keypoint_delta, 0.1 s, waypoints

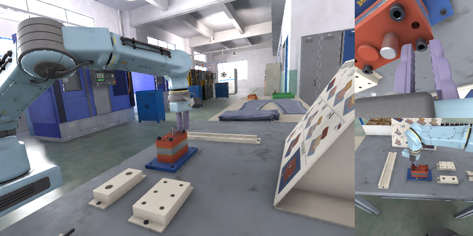R 3 138 594, 0 100 0, 73 0 68, 17. Camera 237, -1 18 98, 100 8 0

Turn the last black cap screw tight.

R502502501507500495494501506
